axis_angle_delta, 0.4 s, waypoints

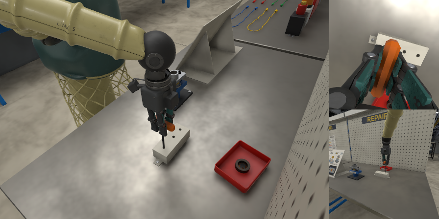R 740 -344 1007, -1 0 -100, 4 100 0, 16. Base. Camera 1014 -677 1458, -46 58 -67, 82 57 -6

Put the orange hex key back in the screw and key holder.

position: 0.0 0.1 -0.4; rotation: -0.68 -0.73 0.10 0.2; gripper: 0.0
base: 0.0 0.0 0.0
